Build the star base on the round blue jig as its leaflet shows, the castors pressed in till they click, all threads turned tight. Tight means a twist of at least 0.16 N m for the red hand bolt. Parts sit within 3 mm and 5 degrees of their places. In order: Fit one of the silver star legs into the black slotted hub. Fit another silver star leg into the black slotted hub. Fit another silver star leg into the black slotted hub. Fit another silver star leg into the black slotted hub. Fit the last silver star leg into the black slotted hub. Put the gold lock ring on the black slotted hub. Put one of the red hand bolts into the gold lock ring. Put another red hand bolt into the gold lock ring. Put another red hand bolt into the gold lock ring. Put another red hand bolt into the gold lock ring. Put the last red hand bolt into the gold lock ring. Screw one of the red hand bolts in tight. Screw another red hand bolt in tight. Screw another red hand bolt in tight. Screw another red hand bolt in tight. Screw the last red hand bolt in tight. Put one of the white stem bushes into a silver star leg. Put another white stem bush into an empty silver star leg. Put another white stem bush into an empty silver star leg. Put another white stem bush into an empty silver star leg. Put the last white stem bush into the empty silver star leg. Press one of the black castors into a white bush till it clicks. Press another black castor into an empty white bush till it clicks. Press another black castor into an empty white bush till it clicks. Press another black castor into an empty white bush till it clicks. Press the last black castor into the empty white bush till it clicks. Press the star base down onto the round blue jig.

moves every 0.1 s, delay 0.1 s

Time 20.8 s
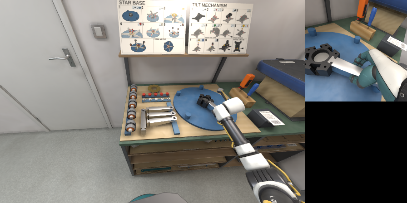C543 R617633374485591538591498542025t516526624i524567625m506566626r490543556l478541551e598609265 E487535

hold
R500497499500499500500
hold
hold
hold
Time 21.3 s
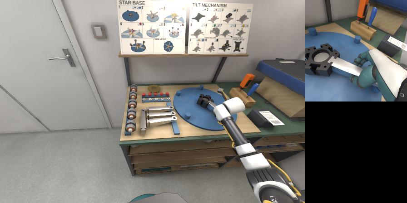C543 R617633374484591538590498542025t516526624i524567625m506566626r490543556l478541551e598608265 E487535

hold
R499498498t500516496i499493498m500492497
Rt500501500i500499500m500499500
Rt500498500i500502500m500502500
Rt500496500i500504500m500504500
Rt500493500i500508500m500508500r500499502l500499501
Rt499494500i500506500m500507500r500497503l501497503
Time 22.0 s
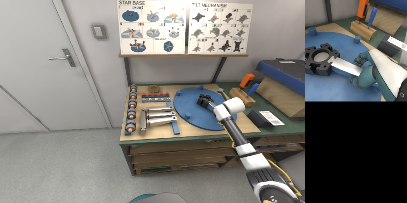C543 R617633374484591538591498542033t516523624i524571625m506570626r490543556l478541551e598608265 E487535

Rt499497500i500502500m500503499r500498506l501498505
Ri500499500r500499504
R500493499t500502500i500498500m500499500r500500503l500500502
R499484499r500500502l500500502
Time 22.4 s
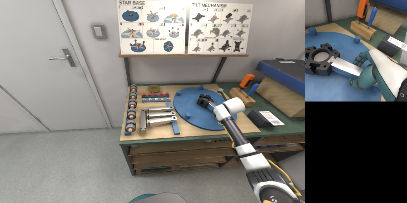C543 R617633374484591538590498543041t515518624i524575625m506574625r490540562l479539556e598608265 E487535

R497473499500499500500i500499500r500500502
R494464500500498500500r500500502
R482470501498494499500r500500502l501500502
R465486503496488498500r500500502
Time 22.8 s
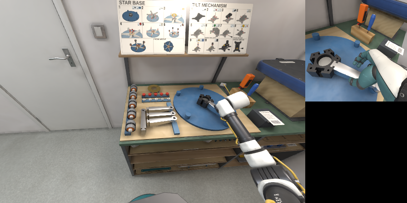C543 R615622374484591538590498544039t515520624i524574625m506574626r490540564l478539557e601605266 E487535

R452502504495484497500l500500502
R447505505495482497500
R447503505495482496500
R447503504495482496500
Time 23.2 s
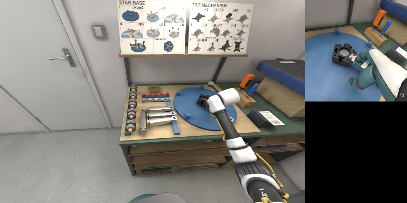C543 R597623375480594527578498563039t515520624i524573625m506574626r490540566l478539560e591611271 E487535

R447504504496482496500
R448504504496482496500
R447503505496482495500
R446503505496482495500
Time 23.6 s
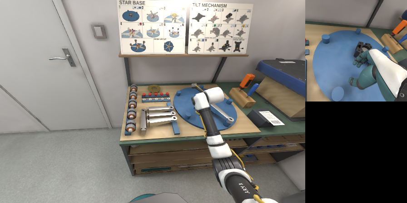C543 R575625377480597516559499581039t515520624i524573625m506574626r490540566l478539560e575617278 E487535

R446503504497482495500
R448504504497482494500
R447503504498481494500
R447503504498482494500
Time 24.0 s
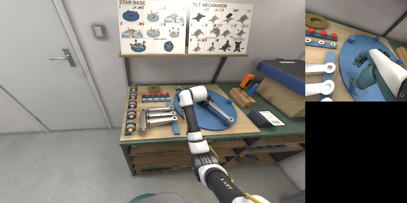C543 R554627379486599506536499593039t515520624i524573625m506574626r490540566l478539560e556620283 E487535

R447504503499482494500
R446504504499482494500
R448504503499482494500
R448503503499483494500
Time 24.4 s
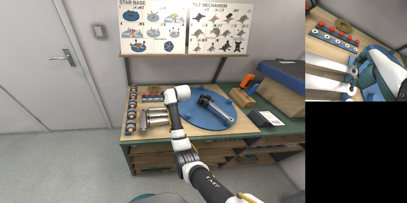C543 R533630381493600501511499599039t515520624i524573625m506574626r490540566l478539560e538619285 E487535

R454503502500485495500
R465501502500488496500
R479500501500492498500
R491499500
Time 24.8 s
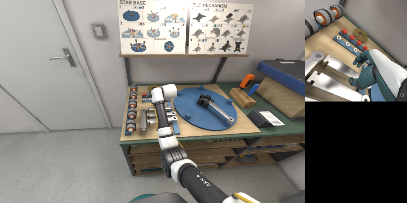C543 R517631382500600500491500600039t515520624i524573625m506574626r490540566l478539560e525615286 E487535

hold
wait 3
R499499499
hold
hold
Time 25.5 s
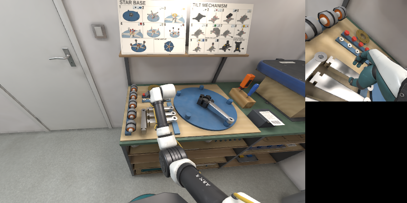C543 R515632382500600500490500599039t515520624i524573625m506574626r490540566l478539560e523615286 E487535

R500498499
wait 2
R499504498501500500500
R499510498
R499515497
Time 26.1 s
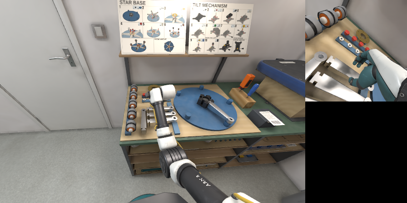C543 R515633382500600500490500599039t515520624i524573625m506574626r490540566l478539560e523615286 E487535

R500515498
R500514499
R500511499
R499506499
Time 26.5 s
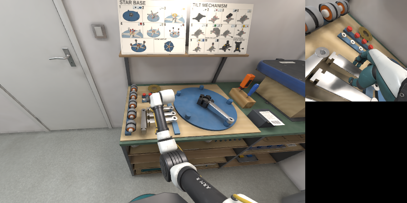C543 R516640382500600500490499599039t515520624i524573625m506574626r490540566l478539560e524617283 E487535

hold
hold
Rt500505500i500495500m500494500
hold
Rt500505500i500495500m500494500
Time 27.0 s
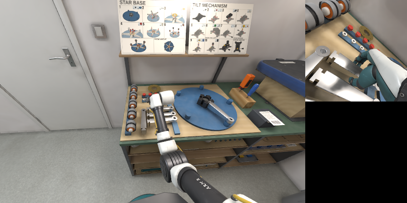C543 R515641382500600500490500599036t515521624i524572625m506573626r490540566l478539560e524618283 E487535

Rt500504500i500499500m501494500
Rt500504499i500497499m500497499
Rt501516496i499492498m500493497r500500498l501501498
Rt502528490i498486496m499488494r500500497
Rt503531489i498485496m499486494l501500497
